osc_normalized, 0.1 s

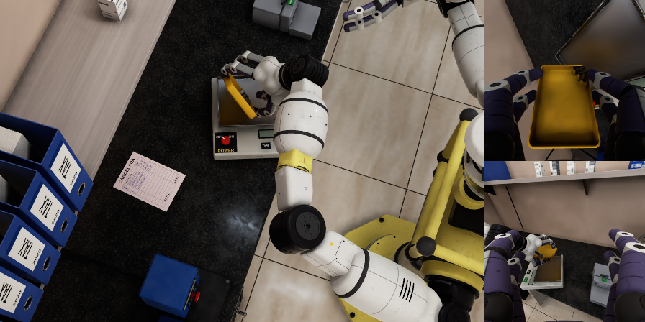R 628 -406 514, 88 42 -22, 42 -91 -4, 202, tips 29 -117 235, 29 116 235, -29 116 235, -29 -116 235. L 837 -134 204, 61 -4 -79, -76 26 -60, 98, tips 29 62 234, 29 -62 234, -29 -79 234, -29 79 235. Camera 480 778 2077, 13 -33 -93, -92 -40 1

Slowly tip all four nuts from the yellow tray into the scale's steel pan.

[0.000, 0.000, 0.000, 0.000, 0.000, 0.000, -1.00, 0.000, 0.000, 0.000, 0.000, 0.000, 0.000, 0.000, 0.000, 0.000, 0.000, 0.000, 0.000, -0.007, -0.022, -0.002, 0.069, -0.039, -0.066, 0.03, 0.000, 0.000, 0.000, 0.000, 0.000, 0.000, 0.000, 0.000, 0.000, 0.000, 0.000, 0.000]
